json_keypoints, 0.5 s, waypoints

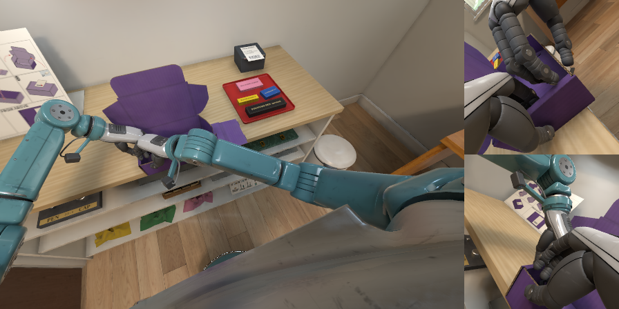R 497 95 70, 17 42 -89, 79 48 38, 22, tips 16 30 124, 21 70 126, 4 64 125. L 567 120 29, 0 -3 -100, 2 100 -3, 8, tips 14 -38 122, 22 -61 125, 4 -62 124. Base. Camera 155 -27 528, 49 -21 -84, -39 -92 0
{"right": {"points": [476.5, 45.4, 176.6, 480.8, 85.0, 61.5, 514.1, 105.5, 77.6], "thumb": [15.7, 29.7, 123.9], "index": [21.2, 69.8, 125.6], "middle": [4.3, 64.2, 125.0]}, "left": {"points": [566.2, 123.5, 148.7, 567.0, 133.9, 28.3, 566.4, 105.6, 29.2], "thumb": [13.9, -37.9, 122.5], "index": [22.0, -60.9, 124.9], "middle": [3.6, -61.6, 123.6]}, "base": [0.0, 0.0, 0.000]}

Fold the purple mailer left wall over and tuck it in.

{"right": {"points": [476.5, 47.4, 168.6, 477.9, 84.4, 52.3, 513.1, 106.3, 68.2], "thumb": [15.2, 27.3, 123.9], "index": [21.0, 65.2, 125.1], "middle": [4.3, 66.2, 125.0]}, "left": {"points": [566.4, 123.4, 148.3, 567.3, 142.5, 27.6, 566.3, 96.6, 29.1], "thumb": [15.3, -26.5, 123.5], "index": [21.0, -66.8, 124.9], "middle": [3.6, -67.2, 124.2]}}
